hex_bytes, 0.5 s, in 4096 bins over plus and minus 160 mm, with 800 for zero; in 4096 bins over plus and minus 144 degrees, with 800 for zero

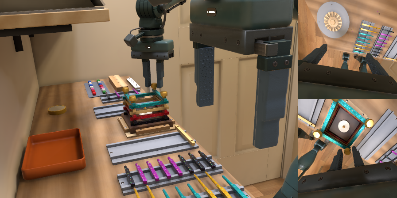R 2 223 806, 0 100 0, -90 0 44, 27. L 82 120 298, 0 100 0, -28 0 96, 110. Base. Camera 322, -2 32 95, 100 6 0

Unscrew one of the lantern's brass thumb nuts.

7FB8007FF802801B8FC13800800800800800800000800800800
